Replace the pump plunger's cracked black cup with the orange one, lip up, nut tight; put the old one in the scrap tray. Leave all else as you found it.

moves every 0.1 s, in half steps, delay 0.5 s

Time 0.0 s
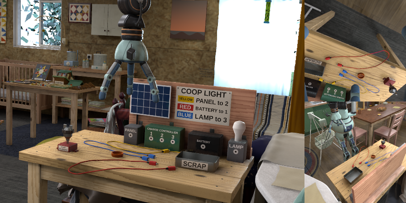C508 R481534522500600501411500546142t500418647i571541647m429541647e410434489

hold
B504498500
B513493500
B526486499
B539479499
B548474499
B552472499
B552472499
B549473500
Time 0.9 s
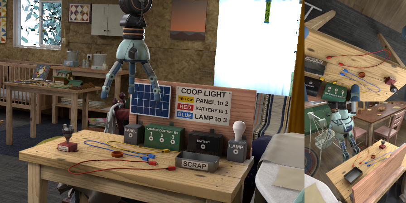C508 R485533525500600501411500546142t500418647i571541647m429541647e415434492

B541477500
B531483499
B519490499
hold
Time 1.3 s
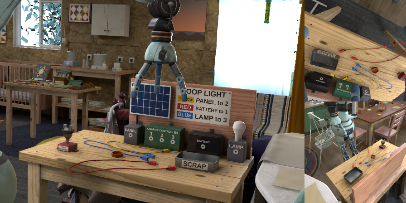C508 R506534539500600501411500546142t500418647i571541647m429541647e435434506

hold
hold
hold
hold
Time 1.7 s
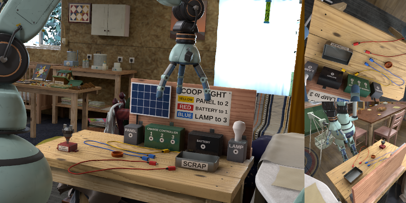C508 R521535548500600500411499546142t500418647i571541647m429541647e449434515

hold
hold
R485502508t500502500i498499500m502499500
R470506520t500512500i490494500m510494500
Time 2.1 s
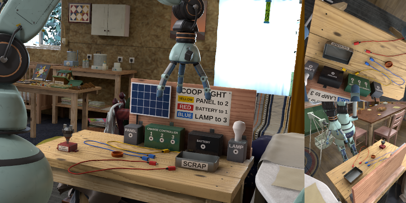C508 R519534547500600501411500546142t500418647i571541647m429541647e448434515

R447508535498500500500i490494500m510494500
R427512546t500510499i491495499m509495499
R415514556t500507499i491495499m509495499
R411516557t500506500i490495500m510495500
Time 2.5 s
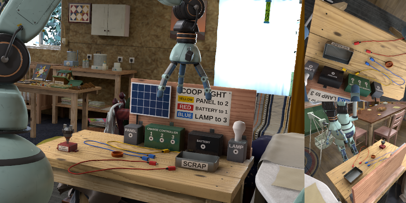C508 R519534548500600501411500546142t500419647i570541647m430541647e448434515

R411514557t500506500i489494500m511494500
R411514557t500506500i489494500m511494500
R411516557t500507500i490494500m510494500
R409516559t500508500i490494500m510494500
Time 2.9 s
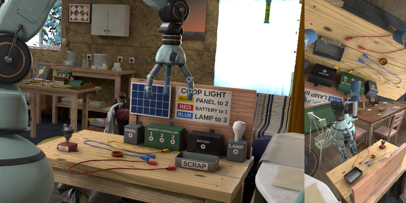C508 R504537558500600500411500546118t500432646i558533647m442533647e441431517

R409514559t500508500i496497500m504497500
R411516557502500500500t500509500i496498500m504498500
R411516557t500509500i498499500m502499500
R411516557t500499500
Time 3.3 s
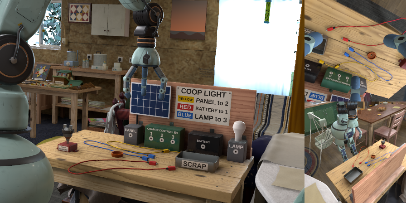C508 R485540570500600499411500546093t500440646i545526647m455526647e433429520

R413516556t500507500i487493498m513493498
R413514558t500504500i499500500m501500500
R411514558t500510499i492495498m508495498
R409516557t500501500i506503501m494503501
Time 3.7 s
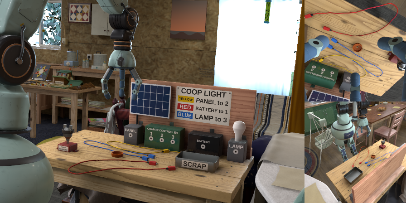C508 R465544582501600500411501546077t500451646i539523647m461523647e427429524

R411516557
R413516556
R415516556
R418514553
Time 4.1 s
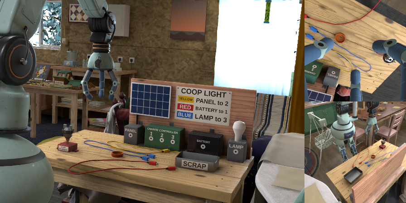C508 R446547594501600500411501546065t500457646i533520646m467520646e423431530

R438512540
R461508524
R482502511
R495500503
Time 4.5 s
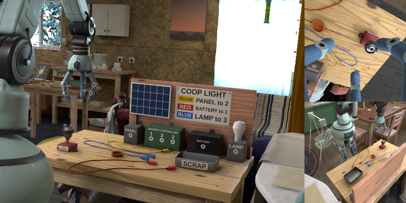C508 R427550606501600500411501546071t500456647i538522647m462522647e417435539

hold
hold
R499510502t500505500i496497500m504497500
R496524507
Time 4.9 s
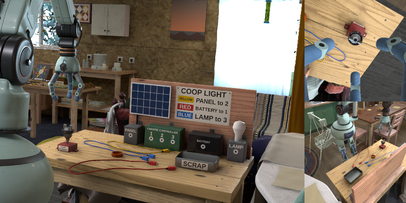C508 R417552612500600500411501546072t500456647i538522647m462522647e414438543

R491542514t500505500i495497500m505497500
R488556519t500501500i499499500m501499500
R487562522t500508498i490495497m510495497
R486560520t500501500i498499500m502499500
R489546515t500509498i489494497m511494497
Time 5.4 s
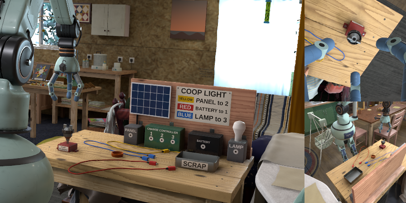C508 R416553613500600500411500546068t500459647i537521647m463521647e414439545

R492530510t500499501i502501501m498501501
R497514503
R500504500t500496501
hold
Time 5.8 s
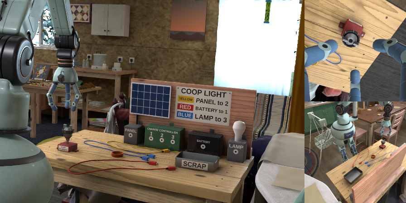C508 R414565617500600499411500546054t500465646i530517646m470517646e413446553

R500500500
R499500502t500505500i496498500m504498500
R495504514t500505500
R490512525
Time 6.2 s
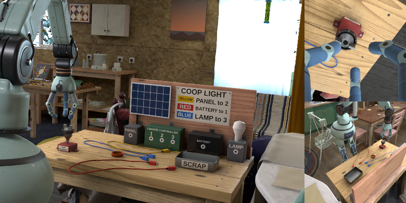C508 R412571619500600500411500546053t500465646i530517646m470517646e412449556

R485522532t500506498i491495497m509495497
R485528532t500501500i499500500m501500500
R491530521t500506499i493496498m507496498
R495528505t500498501i503502501m497502501
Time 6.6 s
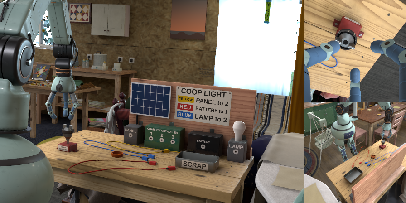C508 R412571620500600500411500546049t500468646i528516646m472516646e412449557

R486516493i503501501m497501501
R475506483
R479498474i502501501m498501501
R491500463
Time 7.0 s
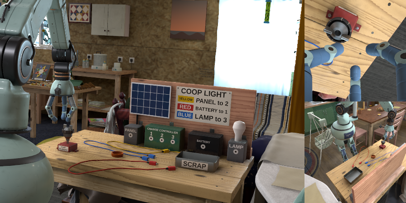C508 R409577626500600499411500546039t500472646i524514645m476514645e411456562

R508500463
R522498470
R533498482t500498501
R538500497
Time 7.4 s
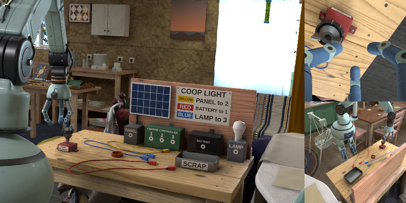C508 R406579623500600500411500546044t500470646i526515646m474515646e409455562

R536500512t500497501
R527500526
R512500534
R498500533
